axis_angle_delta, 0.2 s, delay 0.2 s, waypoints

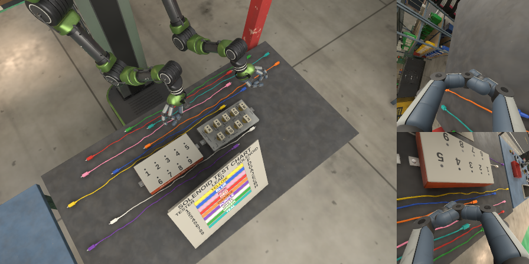R 588 -61 925, 43 -62 -66, -9 -76 65, 1, tips 0 -19 146, 12 -21 98, -12 18 147. L 658 426 924, 53 66 -53, 7 -66 -75, 0, tips 0 19 146, 12 22 98, -12 -18 146. Base. Camera 1035 -244 1979, -30 23 -93, 58 81 1

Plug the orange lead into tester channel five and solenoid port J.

right position: -0.1 -2.2 0.7; rotation: -0.06 -0.51 -0.86 9.9; gripper: 0.1; thumb: 0.0 0.0 0.0; index: 0.0 0.0 0.1; middle: 0.0 0.1 0.0
left position: -1.5 3.1 0.8; rotation: -0.08 -0.50 0.86 11.0; thumb: 0.0 0.0 0.0; index: 0.0 0.0 -0.1; middle: 0.0 -0.1 0.0
base: 0.0 0.0 0.0
